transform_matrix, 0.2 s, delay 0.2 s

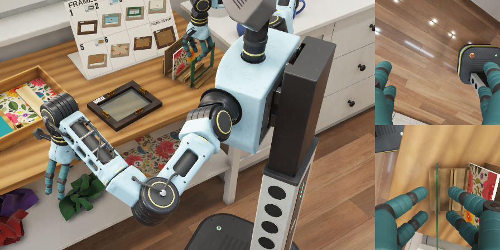R 366 -329 145, 0 0 -100, 99 -13 0, 25, tips 19 -20 131, 19 21 131, -19 19 131, -19 -21 131. L 350 469 269, 0 0 -100, 0 -100 0, 112, tips 19 66 131, 19 -66 131, -19 -66 131, -19 66 131. Base. Camera -332 1241 1371, 31 -67 -68, -89 -45 3
right matrix: 0.127 0.992 0.001 0.366 0.992 -0.127 0.002 -0.329 0.002 0.000 -1.000 0.145; gripper: 0.025; thumb: 0.019 -0.020 0.131; index: 0.019 0.021 0.131; middle: -0.019 0.019 0.131; ring: -0.019 -0.021 0.131
left matrix: 1.000 0.000 -0.002 0.350 0.000 -1.000 -0.001 0.469 -0.002 0.001 -1.000 0.269; gripper: 0.112; thumb: 0.019 0.066 0.131; index: 0.019 -0.066 0.131; middle: -0.019 -0.066 0.131; ring: -0.019 0.066 0.131
base: 0.000 0.000 0.000

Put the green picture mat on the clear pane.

right matrix: 0.127 0.992 0.002 0.366 0.992 -0.127 0.002 -0.329 0.003 0.001 -1.000 0.128; gripper: 0.012; thumb: 0.019 -0.012 0.131; index: 0.019 0.014 0.131; middle: -0.019 0.011 0.131; ring: -0.019 -0.015 0.131
left matrix: 1.000 0.000 -0.001 0.350 0.000 -1.000 -0.001 0.469 -0.001 0.001 -1.000 0.270
base: 0.000 0.000 0.001
